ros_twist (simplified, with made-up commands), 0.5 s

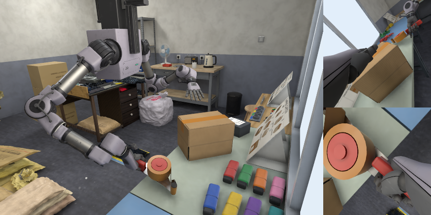R 251 -274 79, 29 91 -28, 7 -31 -95, 0, tips 28 74 99, 24 87 123, 5 29 75, -10 26 72, -24 24 57. L 393 196 222, 10 -26 -96, -34 90 -27, 29, tips 55 -104 74, 30 -144 97, 5 -154 102, -20 -145 98, -44 -122 86. Base. Camera 606 -1015 646, -31 88 -35, 95 32 -3

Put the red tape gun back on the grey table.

right_twist: {linear: {x: -0.031, y: -0.046, z: -0.128}, angular: {x: -0.23, y: -0.05, z: 0.04}}
right_gripper: {position: 0.000}
right_thumb: {thumb_x: 0.000, thumb_y: 0.000, thumb_z: 0.000}
right_index: {index_x: 0.000, index_y: 0.000, index_z: 0.000}
right_middle: {middle_x: 0.000, middle_y: 0.000, middle_z: 0.000}
right_ring: {ring_x: 0.000, ring_y: 0.000, ring_z: 0.000}
right_little: {little_x: 0.000, little_y: 0.000, little_z: 0.000}
left_twist: {linear: {x: 0.000, y: 0.000, z: 0.000}, angular: {x: 0.00, y: 0.00, z: 0.00}}
left_gripper: {position: 0.029}
left_thumb: {thumb_x: 0.000, thumb_y: 0.000, thumb_z: 0.000}
left_index: {index_x: 0.000, index_y: 0.000, index_z: 0.000}
left_middle: {middle_x: 0.000, middle_y: 0.000, middle_z: 0.000}
left_ring: {ring_x: 0.000, ring_y: 0.000, ring_z: 0.000}
left_little: {little_x: 0.000, little_y: 0.000, little_z: 0.000}
cmd_vel: {linear: {x: 0.000, y: 0.000}, angular: {z: 0.000}}
